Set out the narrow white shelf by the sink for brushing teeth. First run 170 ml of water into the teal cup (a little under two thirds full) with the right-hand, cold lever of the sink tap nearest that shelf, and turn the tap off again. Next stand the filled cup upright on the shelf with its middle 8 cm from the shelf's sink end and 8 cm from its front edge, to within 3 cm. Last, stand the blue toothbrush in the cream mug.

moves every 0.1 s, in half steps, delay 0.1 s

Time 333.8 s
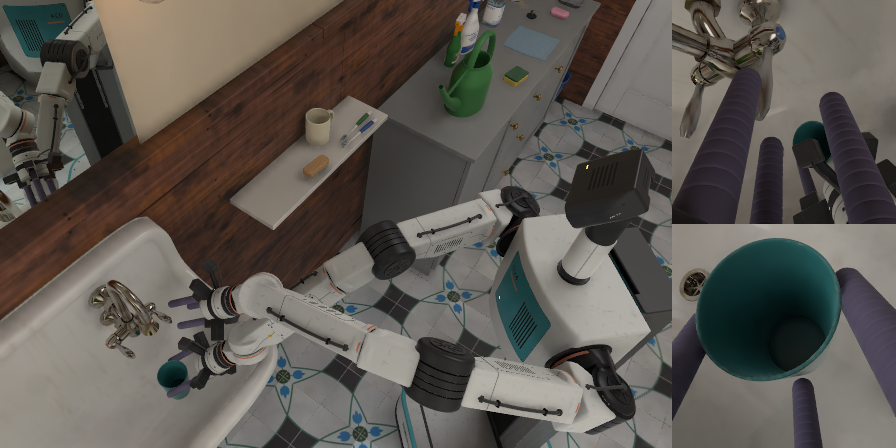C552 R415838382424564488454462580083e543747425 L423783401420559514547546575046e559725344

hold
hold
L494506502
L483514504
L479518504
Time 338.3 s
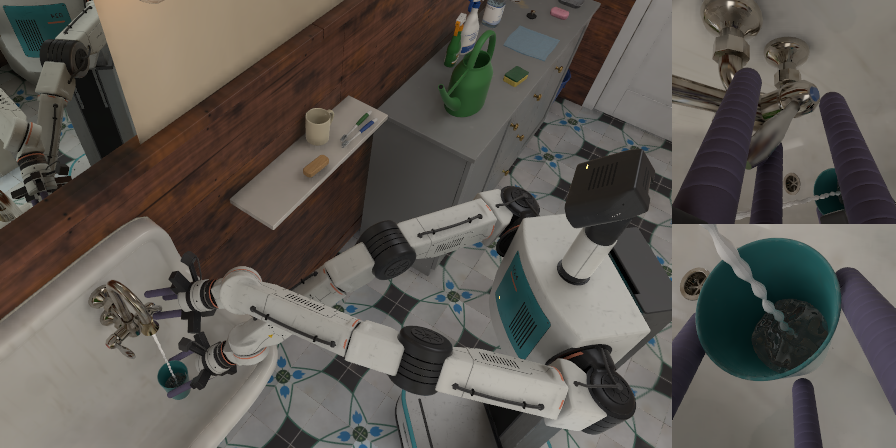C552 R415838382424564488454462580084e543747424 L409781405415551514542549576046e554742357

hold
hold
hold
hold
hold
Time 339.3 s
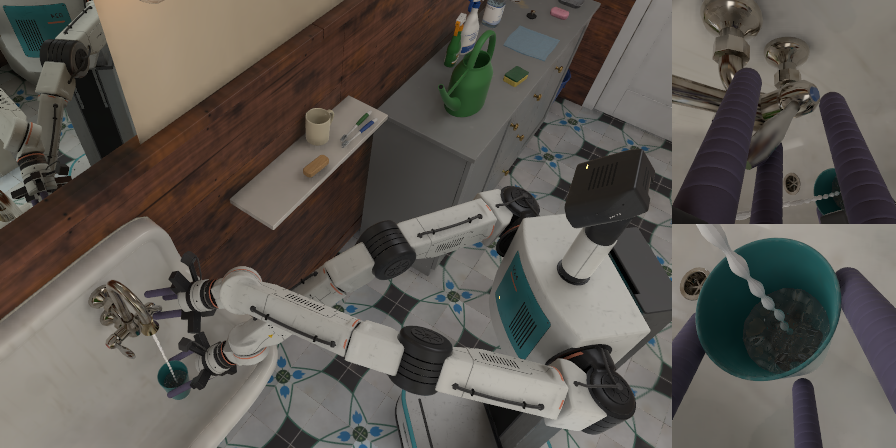C552 R415838382424564488454462580084e543747424 L409781405415551514542549576046e554742357

hold
hold
hold
L510502493501500502500
L514510486
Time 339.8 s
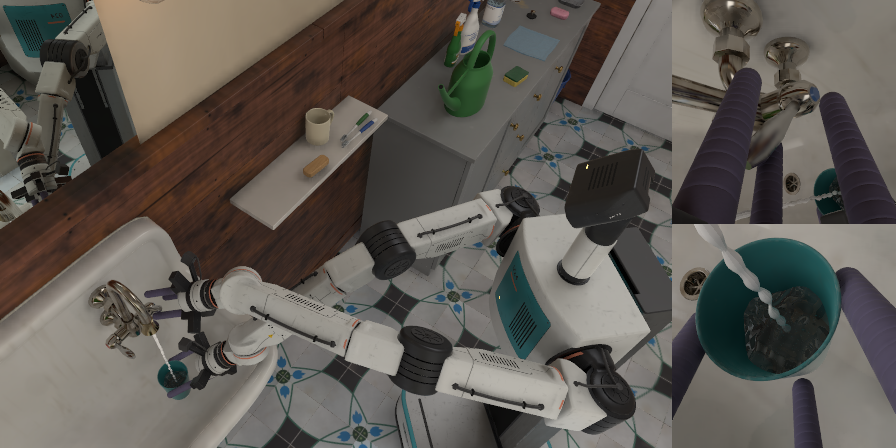C552 R415838382424564488454462580084e543747424 L409781405415551514542549576046e554742357

L522516476499500496500
L530518473498500489500
L531518475497500485500
L530518480496500483500
L528518484496500483500
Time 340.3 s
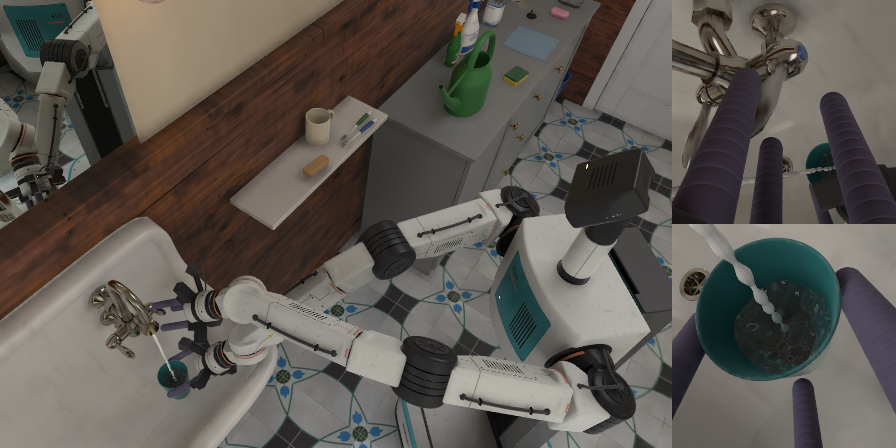C552 R415838382424564488454462580084e543747425 L414786400419557514546547575046e555737350

L524518486499500484500
R506496501 L519518489499498488500
L514516493
L511516495
R504496499 L513518494
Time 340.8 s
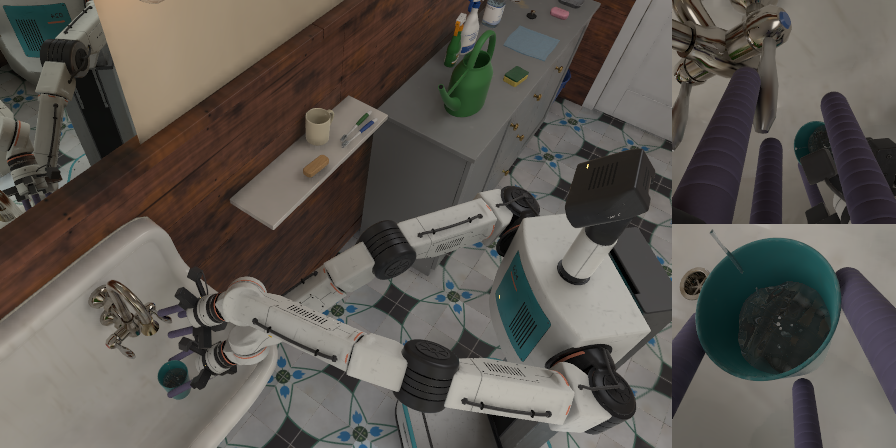C552 R415838382424564488454462580084e543747425 L417789398424563513550544575048e555737347

hold
L511518495
hold
hold
L500508514499500503500
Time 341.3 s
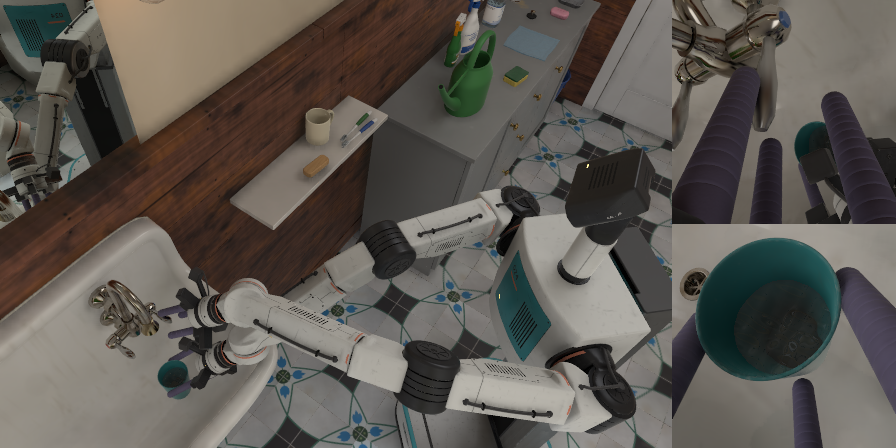C552 R415838382424564488454462580084e543747425 L417789398423563513549544575048e555736346

L491498533501500509500
L484490549503500512500
L483480547502498513500
R507494503 L492480527501500509500
L498478504501500509500
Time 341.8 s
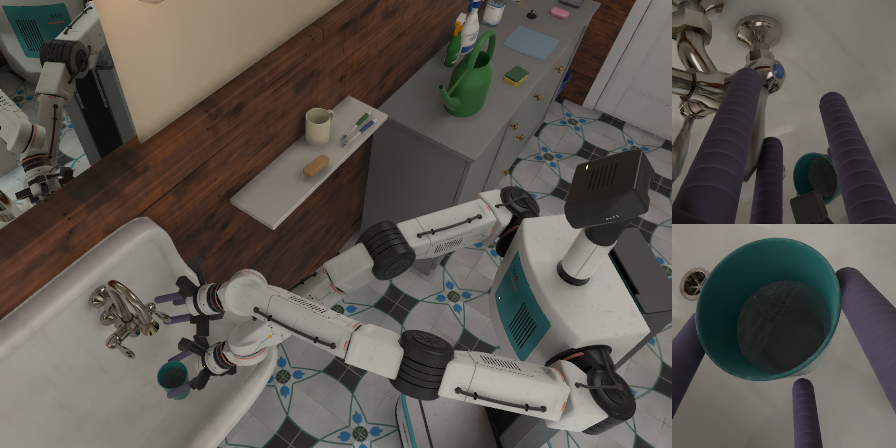C552 R415838382425564488454462580084e543747425 L413787407418556514545548575046e554740355

R507496496 L499480491
hold
R506498501 L503490493
hold
hold
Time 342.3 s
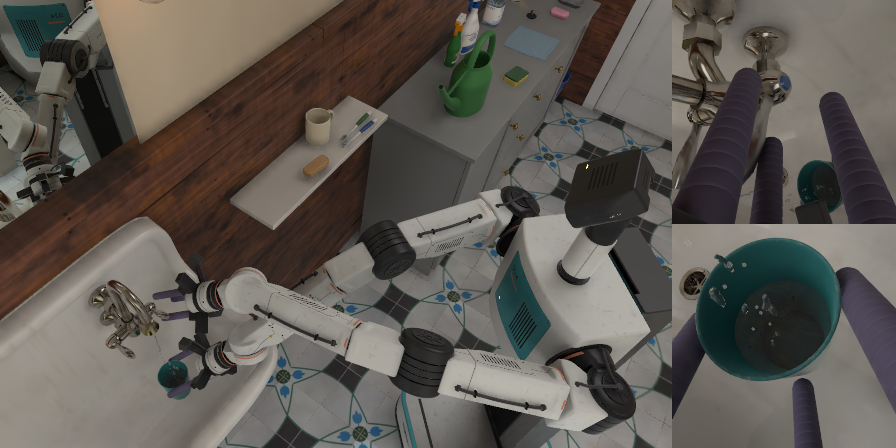C552 R415838382425564488454462580084e543747424 L412785407417554514544548576046e554740355

R504496499 L506492494
L508494483499500498500
L511498469499500496500
L521506462498502489500
L528514462497502485500
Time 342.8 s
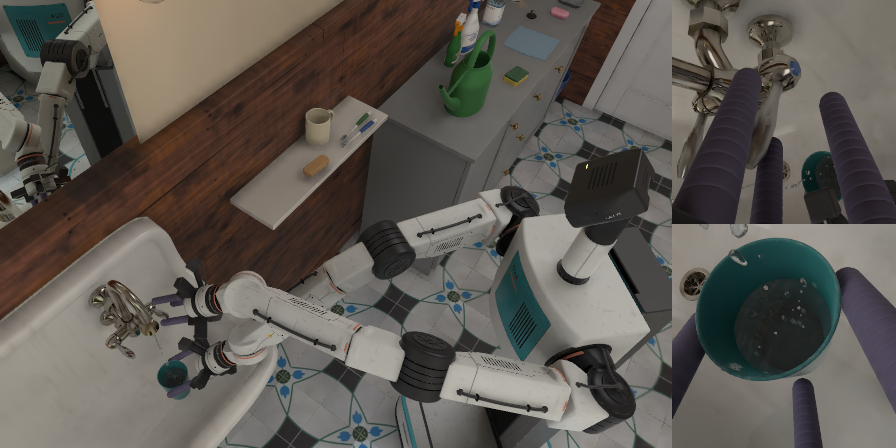C552 R415838382425564488454462580084e543747425 L413786403418556514545547576046e554739353

L526514473497500485500
L520514487497500488500
R506496501 L517514493497500492500
L516516494
L514514496
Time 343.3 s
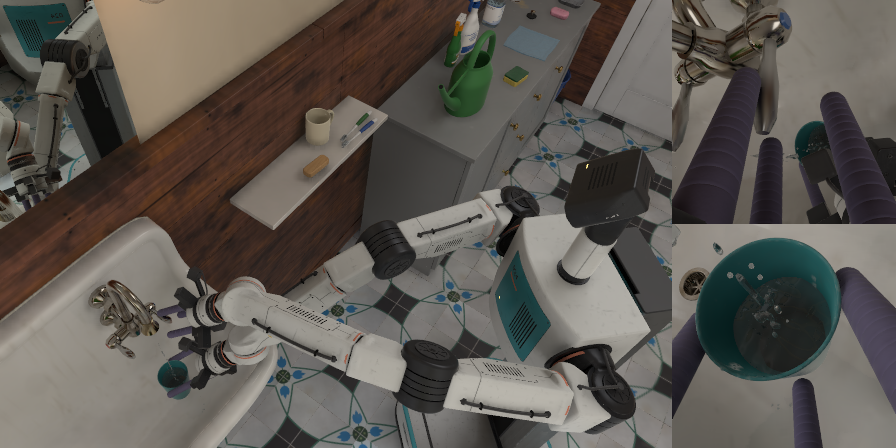C552 R415838382424564488454462580084e543747425 L417789398424564513550544574047e555737347

L512518497
L512518497
Le498512511
hold
hold
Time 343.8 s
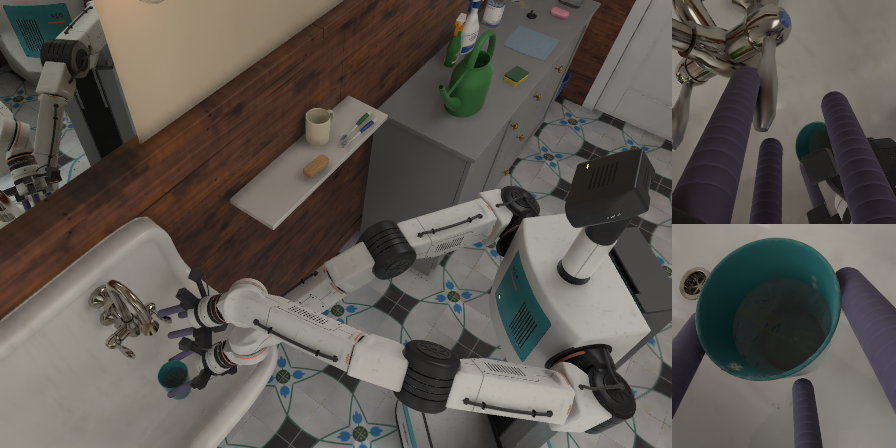C552 R415838382424564488454462580084e543747425 L417789398423563513550545574048e555736347

L509504511501498502500
L513488523502498506500
L532468519501500504500
R506494501 L553450503501500504500
L567444489
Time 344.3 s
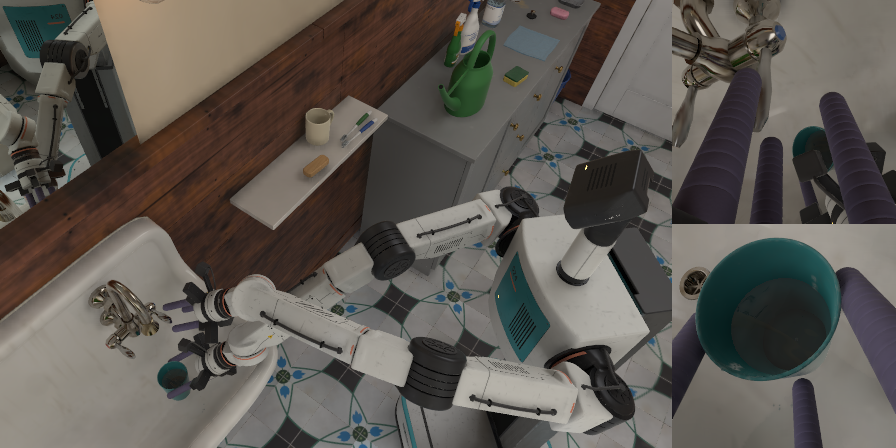C552 R415838382425564488454462580084e543747424 L421785400421559513547546575046e557730346

L575440479
L562452478
R506498501 L531478489
R504498502e488512522
Re483514528
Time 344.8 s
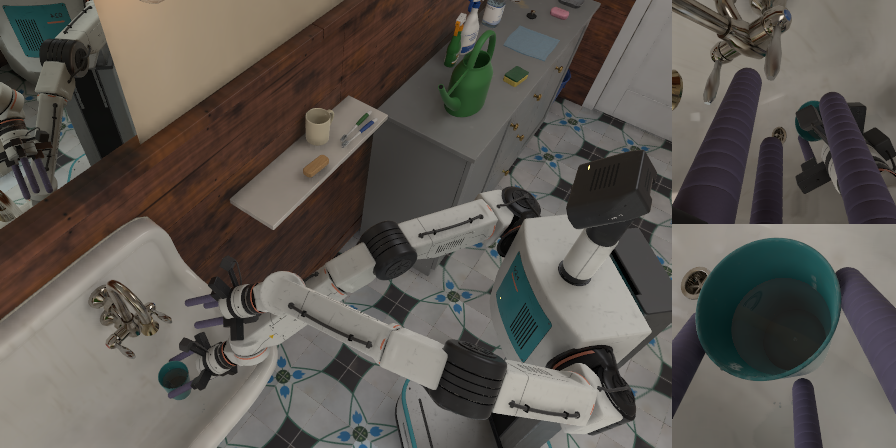C552 R416838382424564488454462580084e543747425 L435774397420559514547546575046e566712336

hold
Re488514525
hold
Re486518526
Re485520532 L503498501
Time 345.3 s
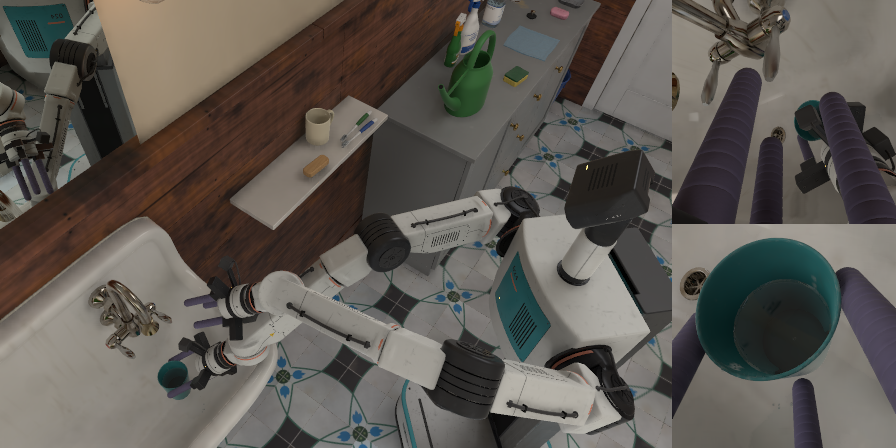C552 R416838382424564488454462580084e540748430 L434774397420559513547546575046e566712336

hold
Re489522524
R506496498e487526528
Re489526527
Re491526523
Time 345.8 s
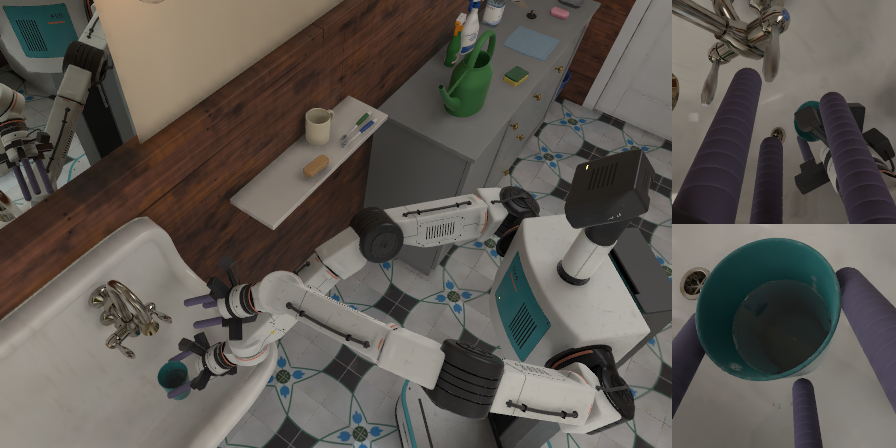C552 R415838382424564488454462580084e537750437 L434774397420559513547546575046e566712337

Re492526517
Re492528517
Re493528519
Re492532517
Re494532516
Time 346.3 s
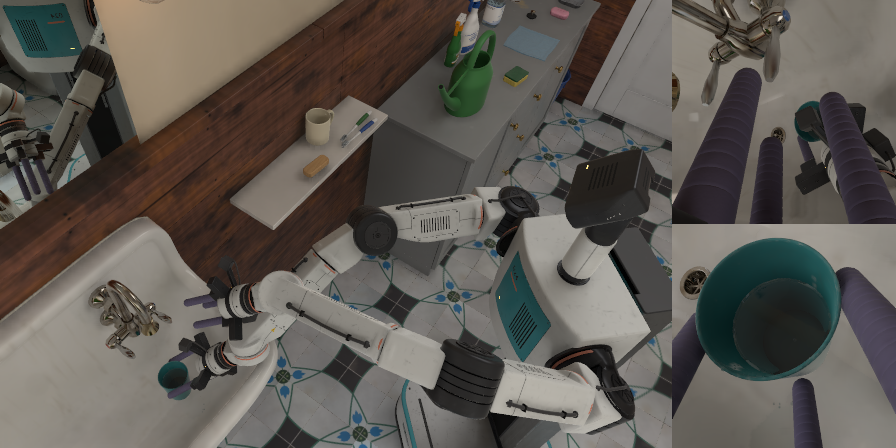C552 R416838382425565488454462580084e535754444 L434774397420559513547546575046e566712337

Re494532513
Re497530514
R504496499e496532512
Re498534511 Le494512502
Re497536507
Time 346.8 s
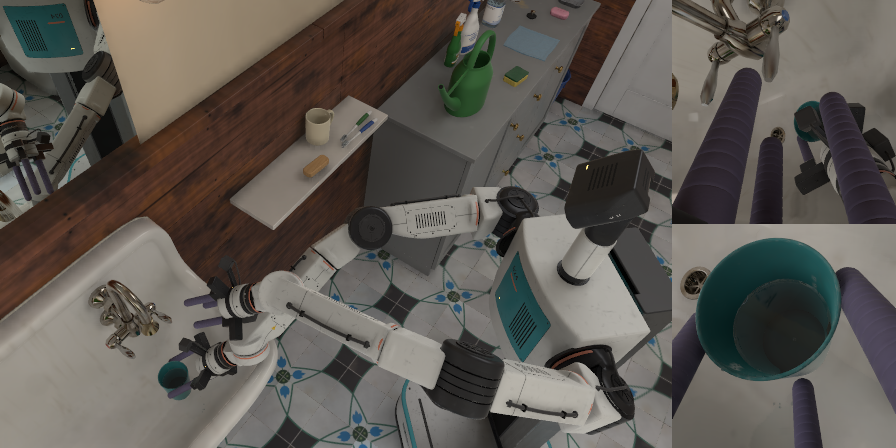C552 R416838382425564488454462580084e534759449 L434774397420559513547546575046e566712337

Re500534507 L504496499
R510482501 L520484479
R516460499 L541460449501500502500
R526430495 L547448423502500503500
R538412492 L542452412504500502500e539472428
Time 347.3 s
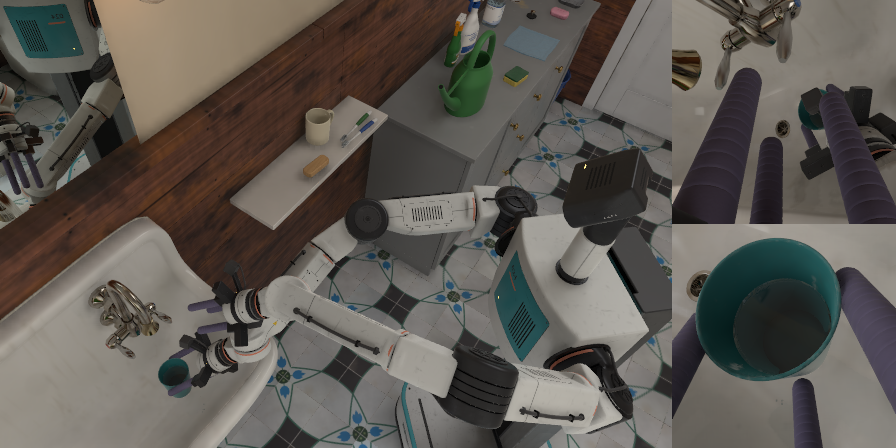C552 R417833382424564488455462580084e533760454 L439769390420558514546546575046e570707331

R541400492 L534458407
R538400496500498500500 L528462409501500502500
R537398497 L528462412502500503500
R539398498 L529460411
R546400508 L531460410503498501500
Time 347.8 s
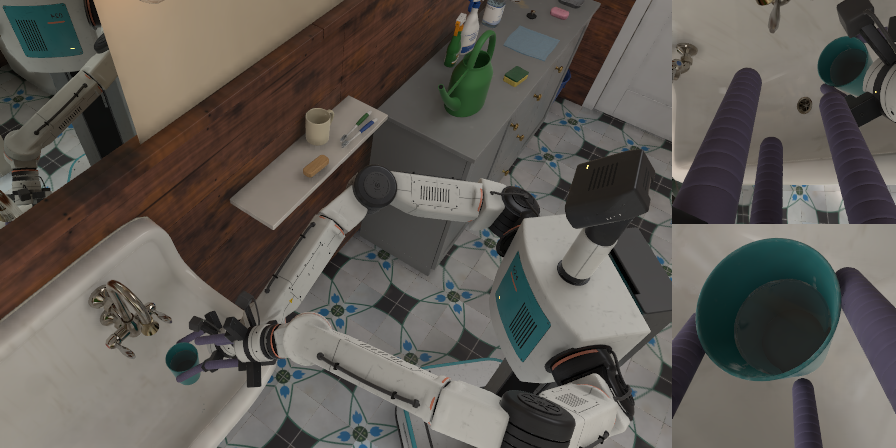C552 R427806380424564487454462580084e535741463 L448758365418555515545546577046e583700310

R553408525500502500500 L531460410504498502500
R555430550 L530462415
R555456576500502500500 L529462421501500502500
R552480593502504499500 L521470438e529510461
R549496599501504497500e525492589 L514478457
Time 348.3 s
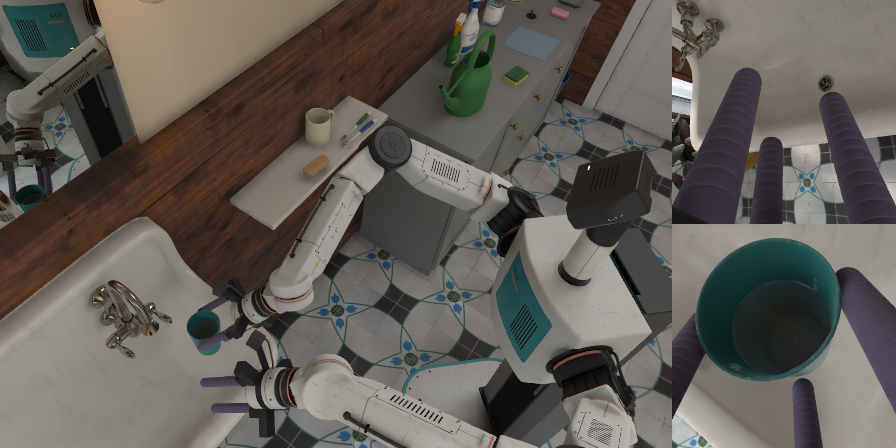C552 R442787393423563488455461581084e541724480 L456747340417553516544545578046e597702291

R549502602499504498500 L509488477
R548504600
R549504599502504499500
R549504599502504499500
R546502602500506500500
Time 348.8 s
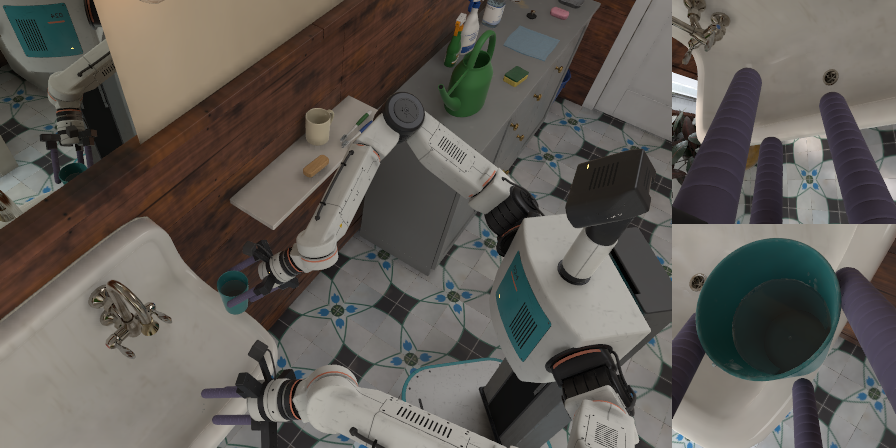C552 R455788420424564490458462582084e551722506 L457746336417554516544545578046e601703287

R543502604500508500500 L504498499501500502500
R536502605502508499500
R530502607501510497500
R524502609499512498500
R520500609500514500500
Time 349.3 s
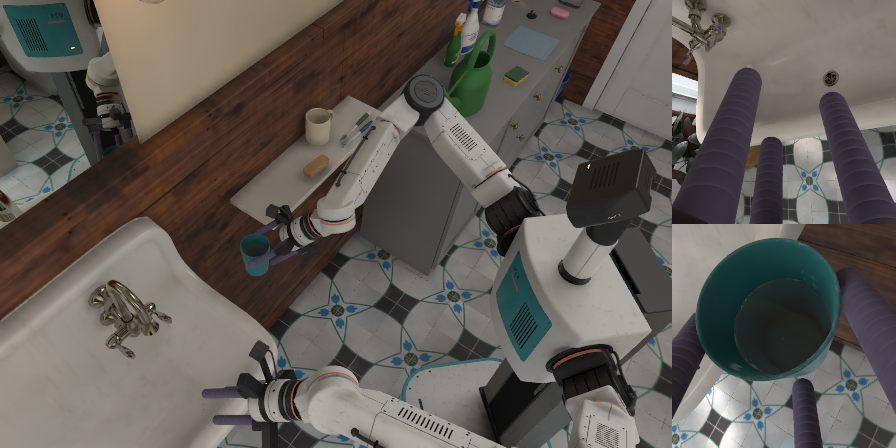C552 R464788449423564496464462585084e567726529 L457746336417553516544545578046e601703287

R515500610502516499500
R511500610502516499500
R505498612500518500500
R502496611501518502500
R500496613503520501500
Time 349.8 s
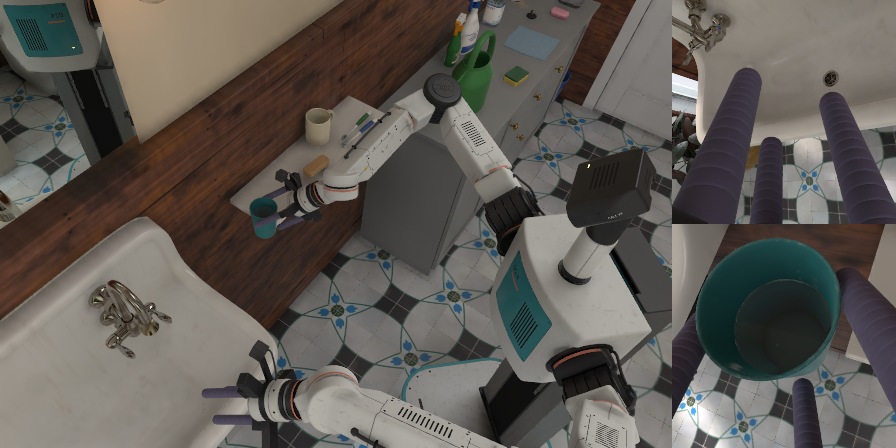C552 R466788480423564507476462590084e583737544 L457746336417553516544545578046e601703287

R500498613502520499500
R501498610500520500500
R502500607500518500500e528542517
R502510585500516500500e517534511
R502526554501510502500e508518504 L503496498
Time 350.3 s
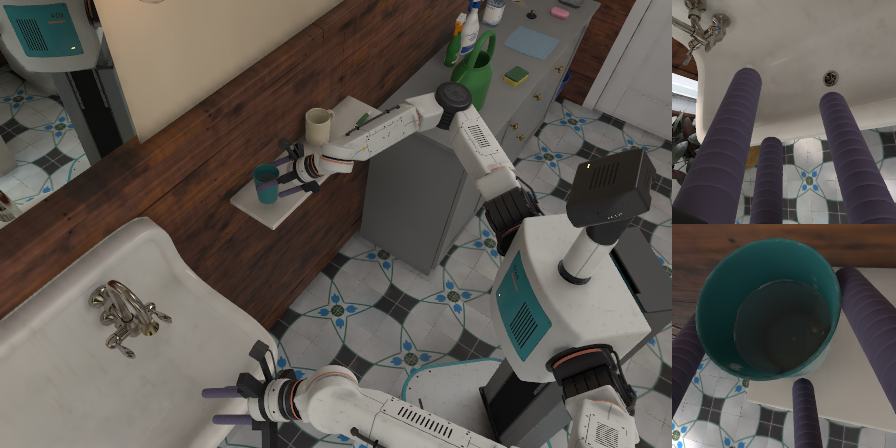C552 R466789510426564520492463592084e594749552 L457746336417553516544545578046e601703287

R502534525
R503530505
R504520499
R503506498 L503498498
hold
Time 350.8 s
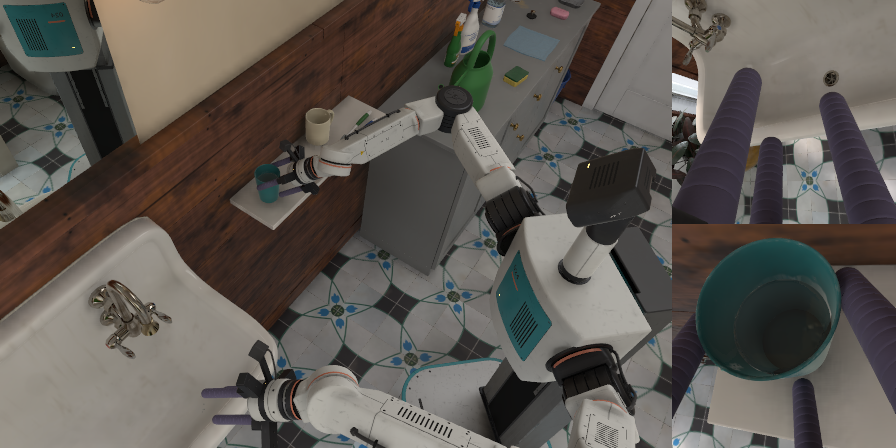C552 R466797515426564522495462592084e597753553 L457745336417553516544545578046e601703287

R503496498502502499500
hold
R503496498500500500500
hold
hold
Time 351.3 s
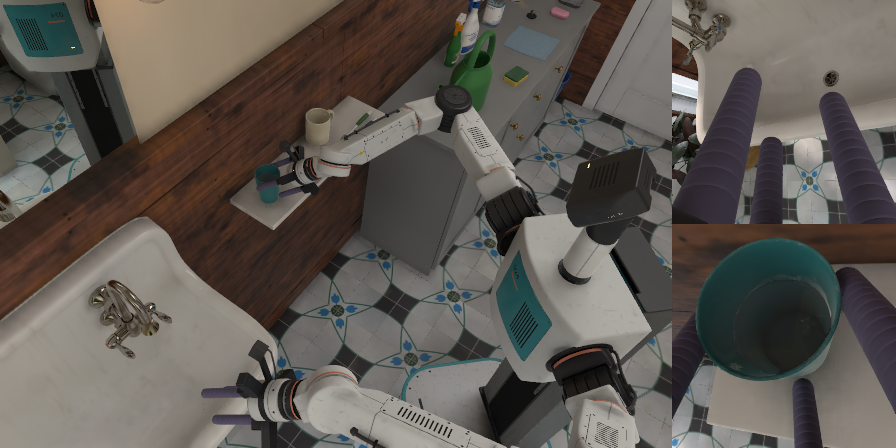C552 R466797515427564523495462592084e596752553 L457745336417553516544545578046e601703287

hold
hold
R502494496 L504498495
hold
hold
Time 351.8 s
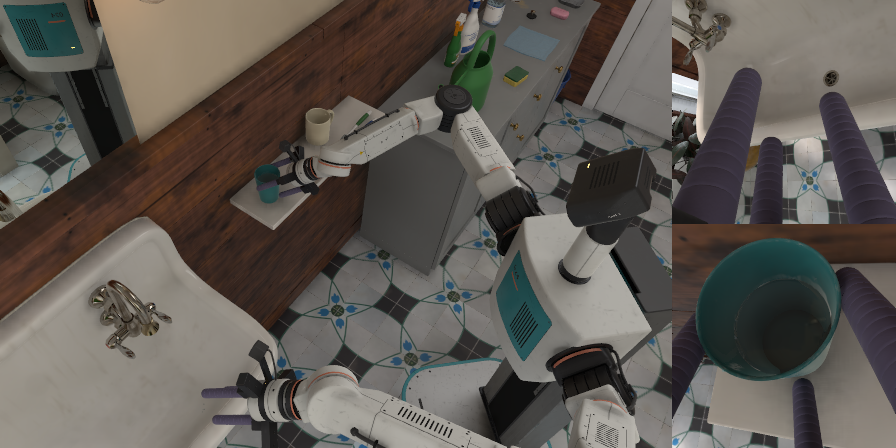C552 R465797515427564523495462592084e596752553 L457745336417553516544545578046e601703287

hold
R503496498500500500520
hold
hold
hold
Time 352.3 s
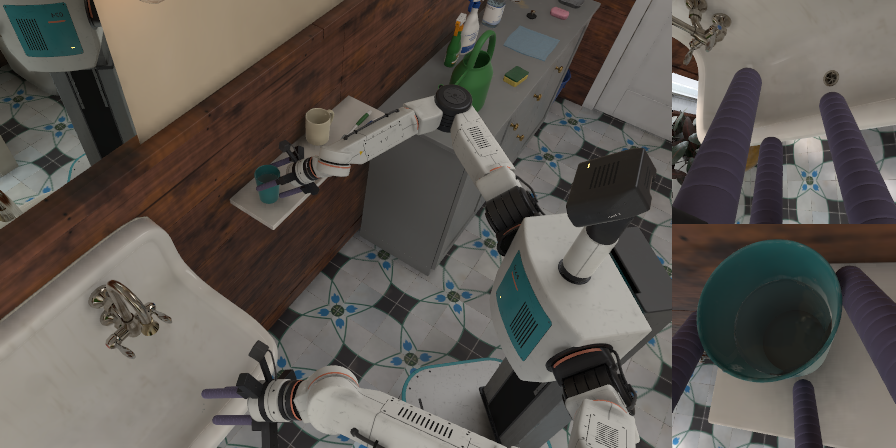C552 R465797515427565523495462592096e596752553 L457745336417553516544545578046e601703287

hold
L503498498
R506494498
R518484495
R529472490
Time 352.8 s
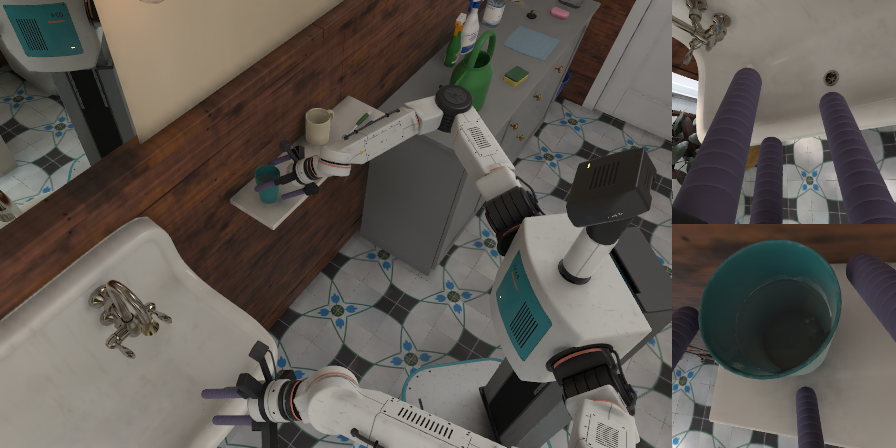C552 R466796515427564523495462592104e596752553 L457745336417553516544545578046e601703287

R540460488
R545448485
R547434483
R545430485
R539438486
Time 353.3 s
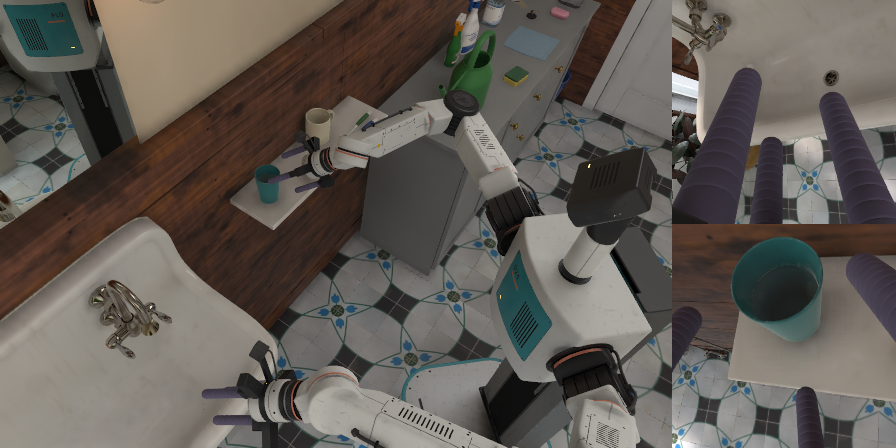C552 R477783511427564523495462592104e602757555 L457745336417553516544545578046e601703287

R529452490
R516474494
hold
hold
hold
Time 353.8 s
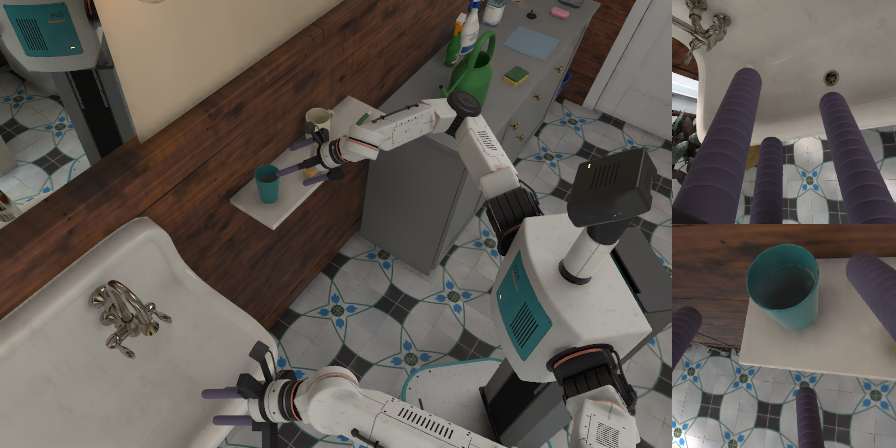C552 R482775510427564523495462592104e603758555 L457745336417553516544545578046e601703287

R516498516502506499460
R529502536502514496460
R542508556500524493460
R552510571501530490460
R560512580501534487478
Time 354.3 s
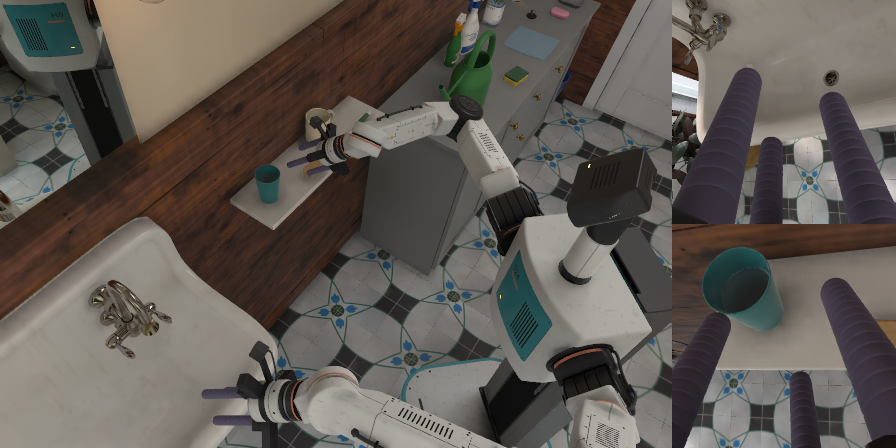C552 R489777520433567532506461592055e605762556 L457745336417553516544545578046e601703287

R563512583503536486500
R563512583504536488500
R564512582504536488500
R564512582503536486500
R564510582503536486500
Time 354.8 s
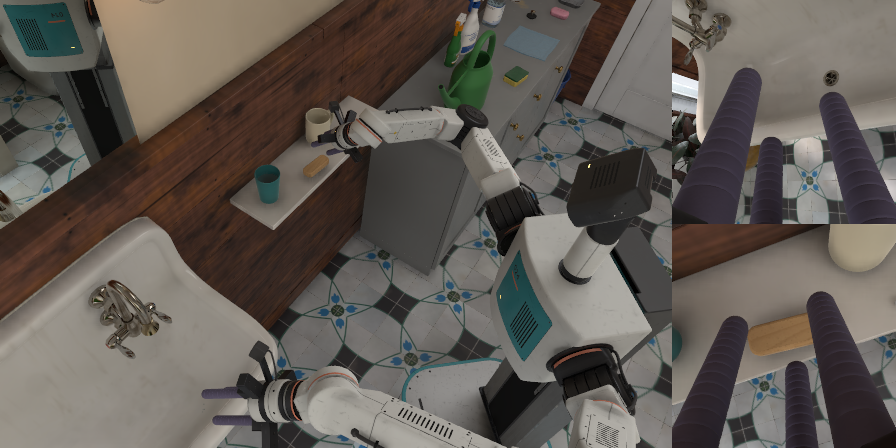C552 R505781543455573552530458586046e612771556 L457745336417553516544545578046e601703287

R566510581503536486500
R566510581503536486500
R566510581503536486500
R566510581503538486500
R565510579503538486500
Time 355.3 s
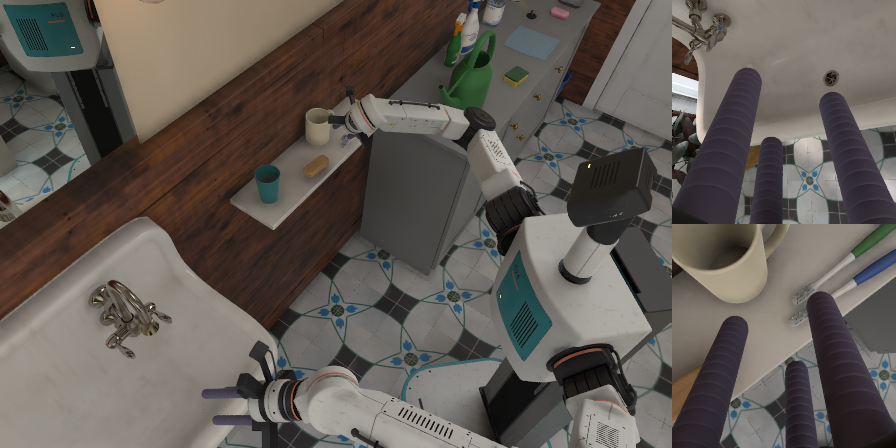C552 R522784566483576563551452571046e618774556 L457745336417553516544545578046e601703287

R563510576504534488500
R557510568504530488500
R550512558502528489500
R543520551503524491500e511484502
R535544539503518493500e513492501
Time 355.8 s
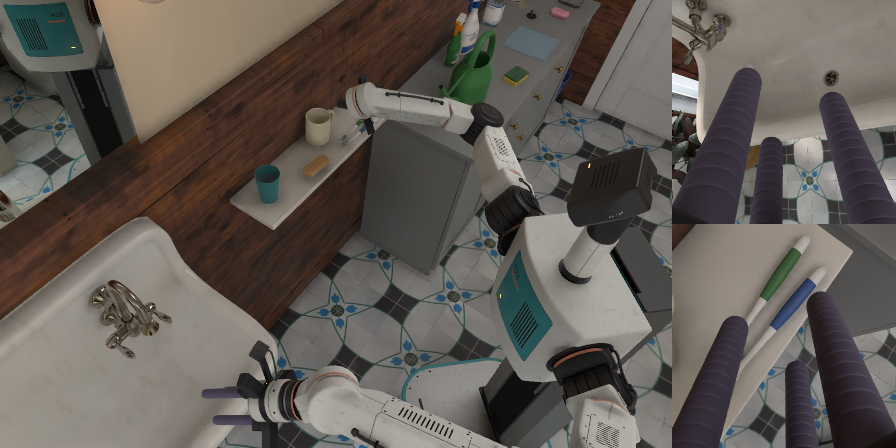C552 R537789586511575565564445553046e623770557 L457745336417553516544545578046e601703287

R526564528501514494500
R514560514
R506542501
R502520496
hold
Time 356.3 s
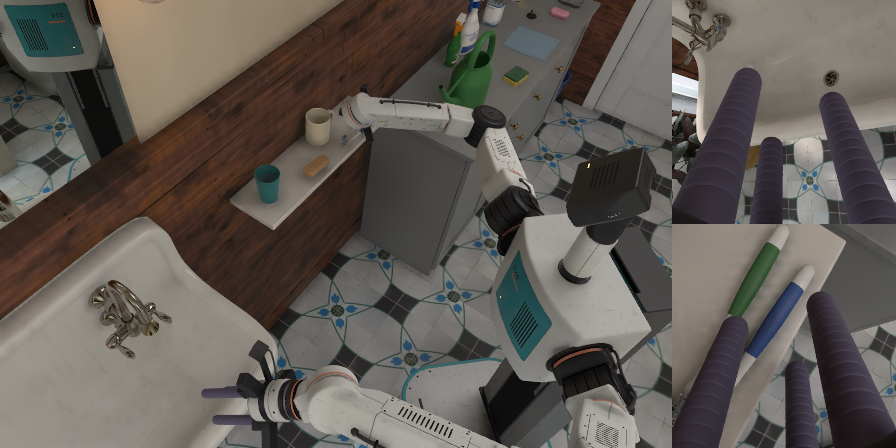C552 R541803591519574564566442547046e626772557 L457745336417553516544545578046e601704287

hold
hold
R504514499
R504530499501502502500
R503532498
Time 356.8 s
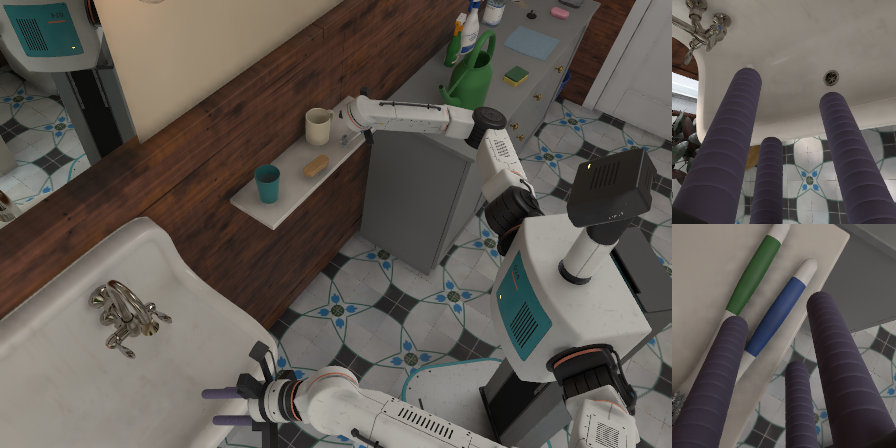C552 R542806591519574565567442547046e627773557 L457745336417553516544545578046e601704287

R502526496
R504512495
R508502494
R512496492
R513496491
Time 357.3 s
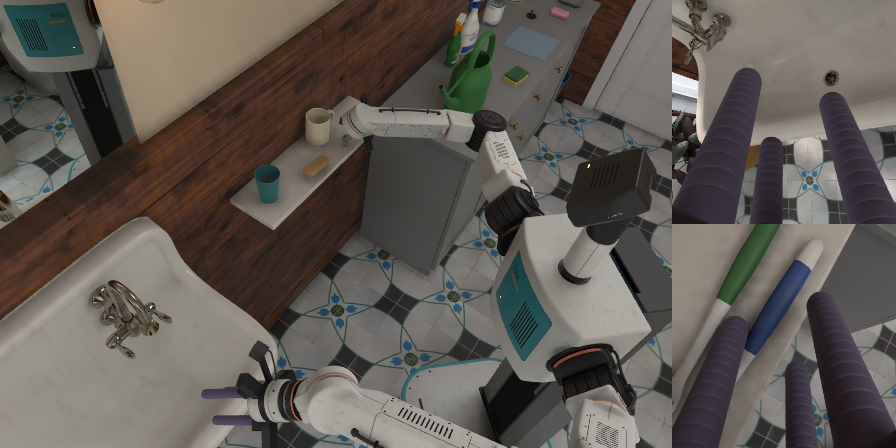C552 R542811590519574565567442547046e628776556 L457745336417553516544545578046e601704287

hold
hold
hold
hold
R502496496500500500460
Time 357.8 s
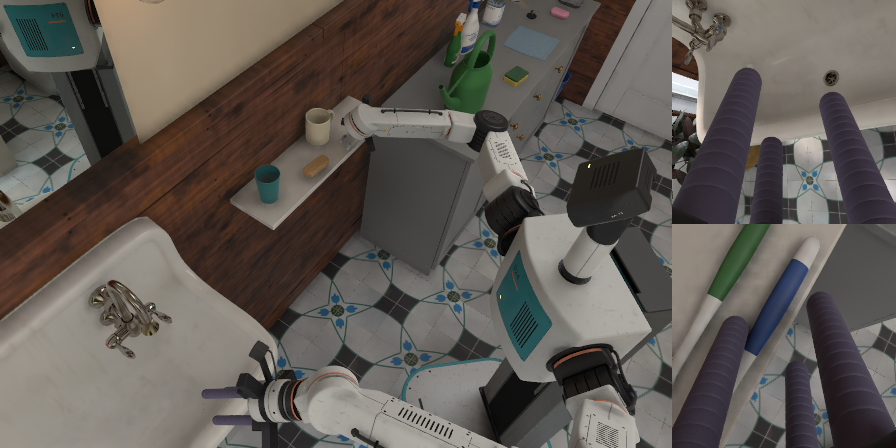C552 R543811590519574565567442547046e629776556 L457745336417553516544545578046e601704287

R503496498500500500460
R503498498500500500460
R502498499500500500465
hold
hold
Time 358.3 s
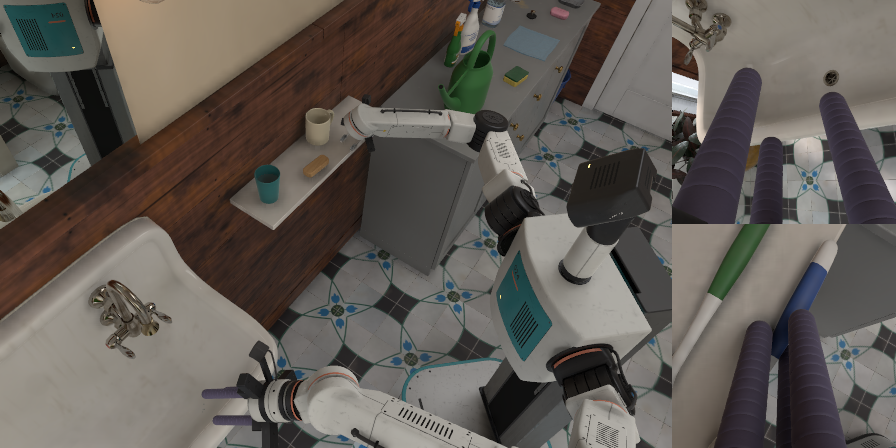C552 R543811590519574565567442547015e629776556 L457745336417553516544545578046e601704287

hold
hold
R503494498
R503482498
R503468498
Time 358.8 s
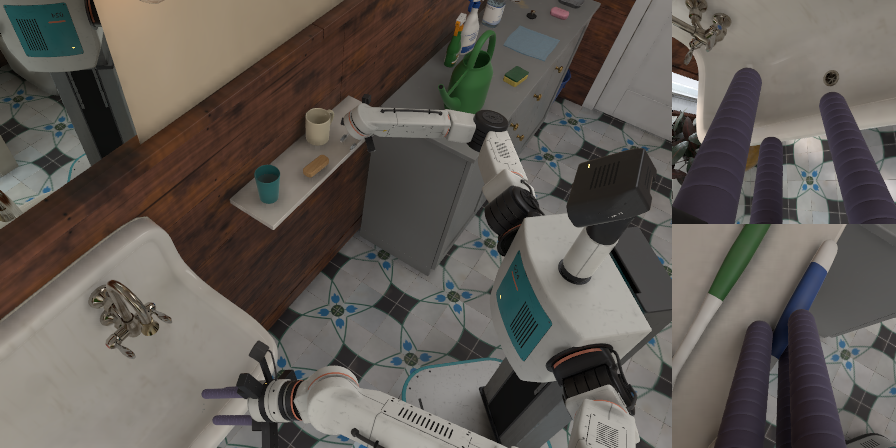C552 R543810590519574565567442547015e629776556 L457745336417553516544545578046e601704287

R503464498
R503468498
R502478499
hold
hold
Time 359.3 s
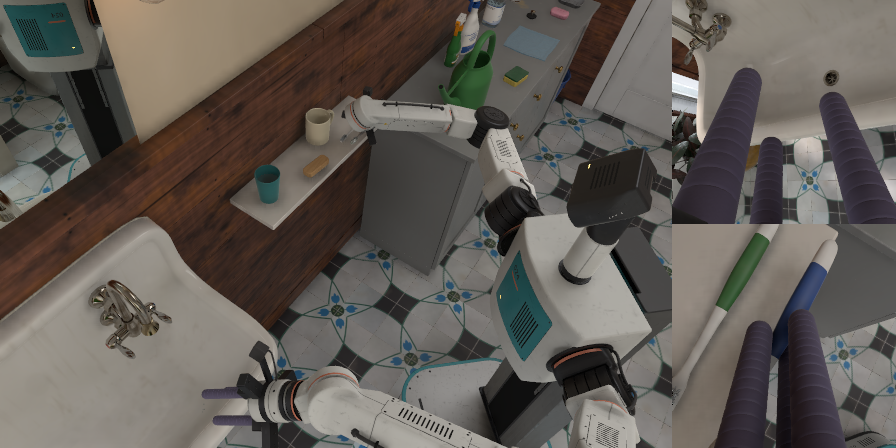C552 R543803590519574565567442547015e628773557 L457745336417553516544545578046e601704287

hold
R498488497499504506500
R491480494496508512500
R486470493494514516500
R481462493493518522500
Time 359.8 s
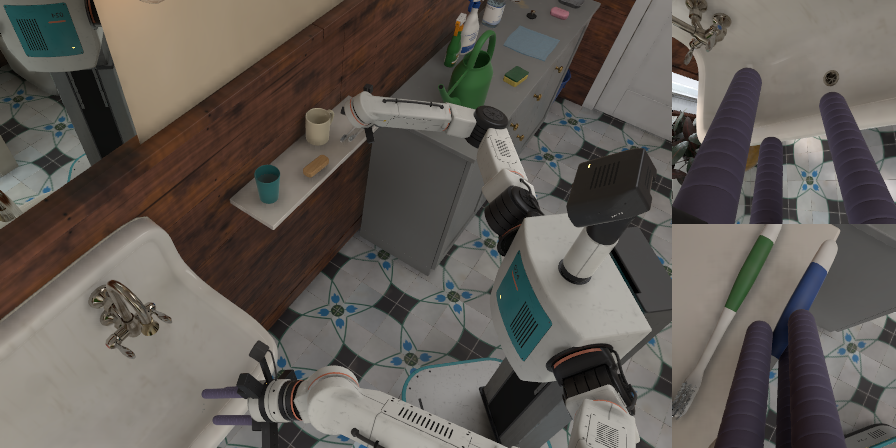C552 R542801589517576562572447545015e627773557 L457745336417553516544545578046e601704287

R477456494491520526500
R477454494492520527500e477488501
R476454492492520527500e477486501
R476456492492520527500
R476454492492520527500
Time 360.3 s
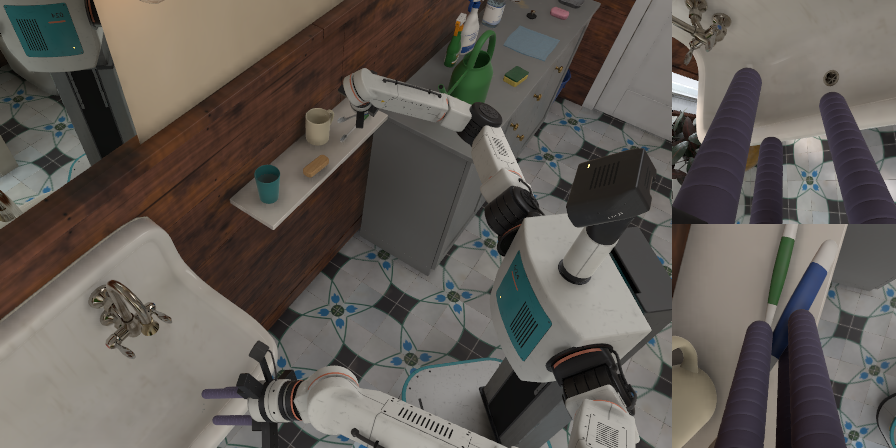C552 R534789588508585553590471532015e622770557 L457745336417553516544545578046e601704287

R477454494492520527500
R474456493492520527500
R474458493492520527500
R476460492492520527500
R474462493492520527500
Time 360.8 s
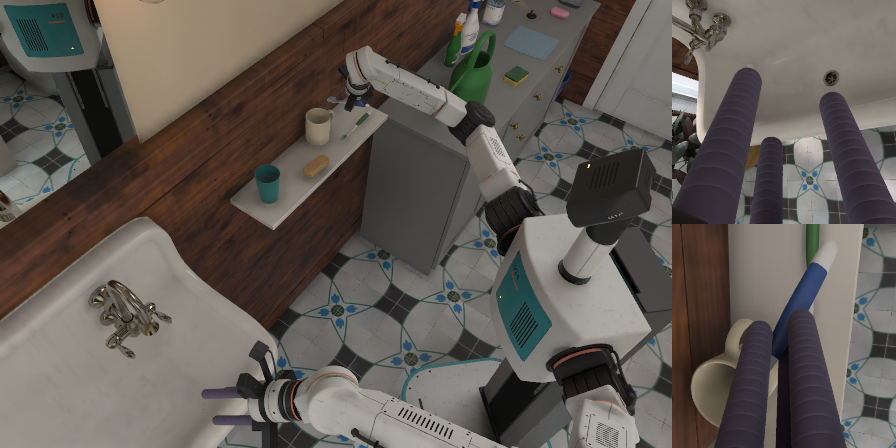C552 R526778586495590544599498515015e616769557 L457745336417553516544545578046e601704287

R472468494492520527500
R472472494492520527500
R472474494492520527500
R471478493492520527500
R470482491492520527500
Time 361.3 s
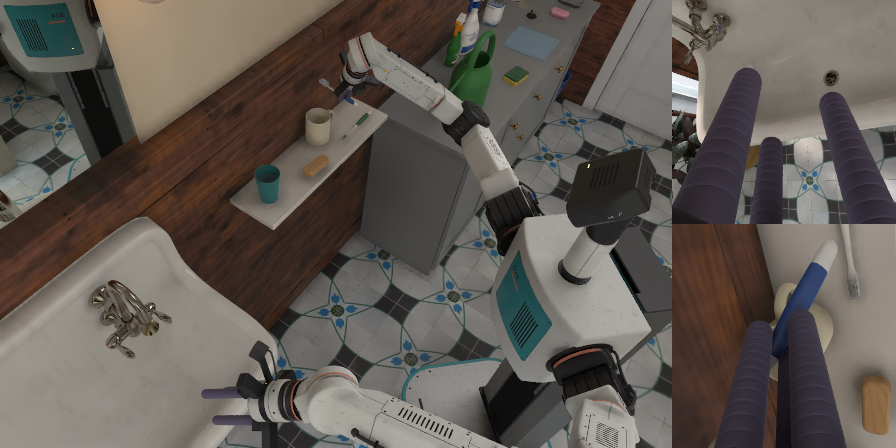C552 R518771585481590539597524494015e612768556 L457745336417553516544545578046e601704287

R469486494492520527500
R469488494490520528500e503498501
R469490494490520528500e506496501
R469490494492520527500
R471488496492520527500
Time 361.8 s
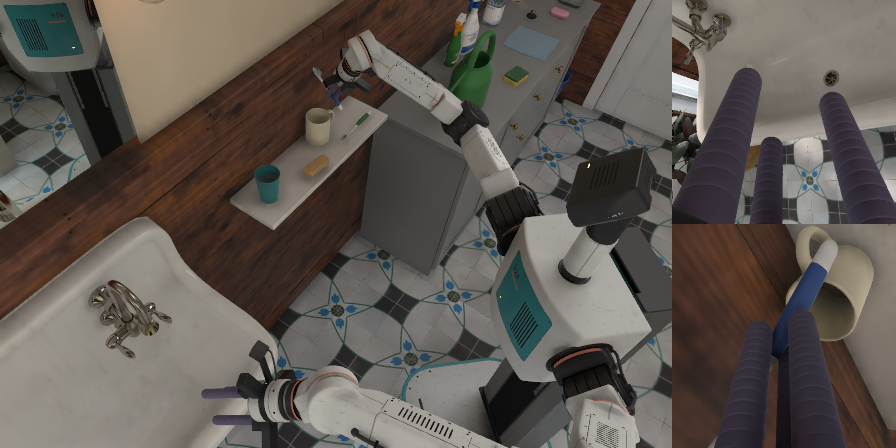C552 R508768584466587536585545472015e611768556 L457745336417553516544545578046e601703287

R469488494492520527500
R469488494492520527500e504506499
R472488494492518527500e507506500
R475490495493516526500e506502501
R482490498494514521500
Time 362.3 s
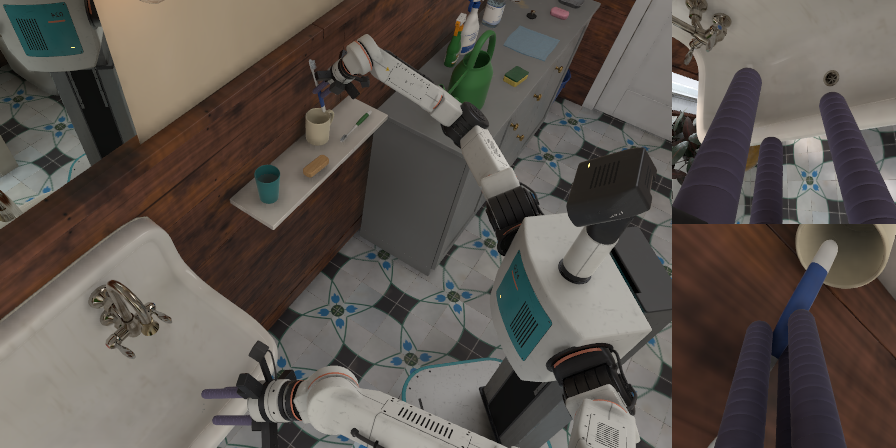C552 R499766582451579537564561453015e611769556 L457745336417553516544545578046e601703287

R489492498496510512500
R496494498497504507500
R501496497
hold
hold
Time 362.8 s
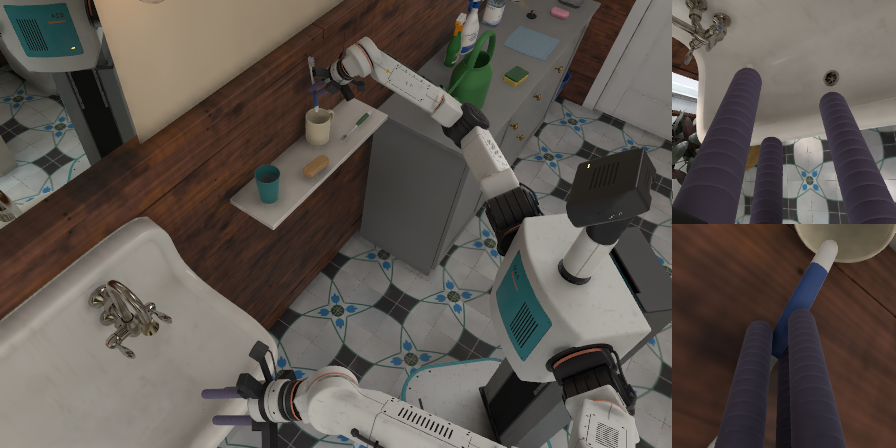C552 R496765582447576538555565447015e612770556 L457745336417553516544545578046e601704287

R503512498
R503528498
R503538498
R505542497
R506544498
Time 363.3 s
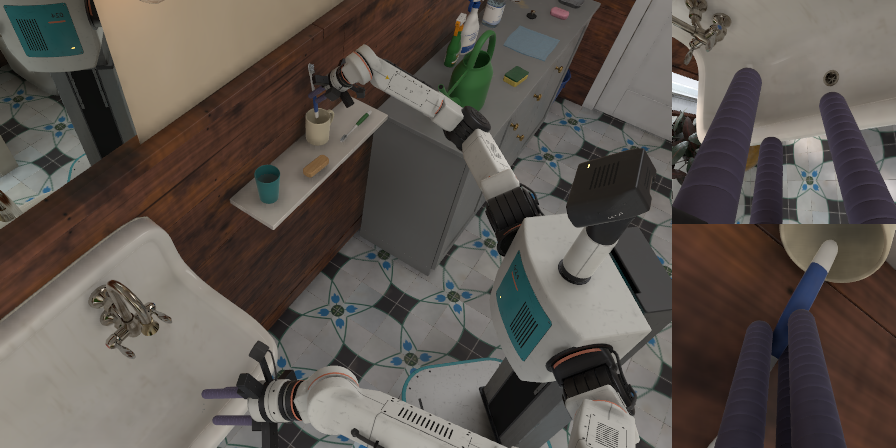C552 R496772582447576538556564447015e614773556 L457745336417553516544545578046e601704287

R505544497
R503544498
R503542498
R503538498
R506528498
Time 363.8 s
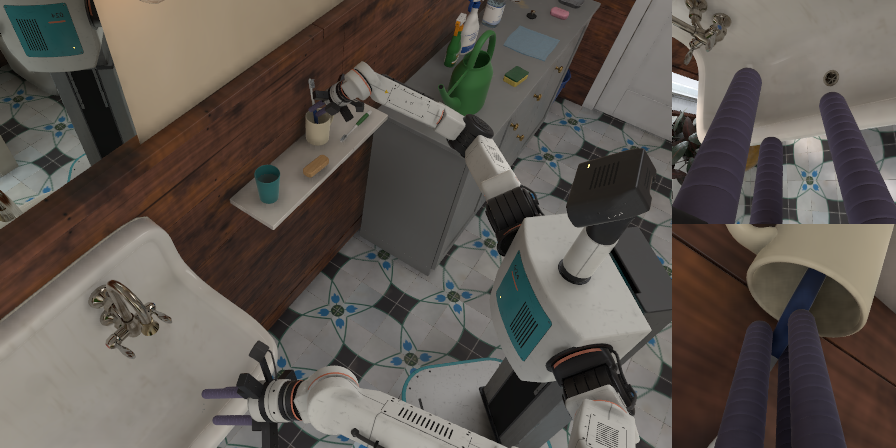C552 R497785582447576538556564448015e618780555 L457745336417553516544545578046e601704287

R505514497
R503502498
hold
hold
R503496498501500502510
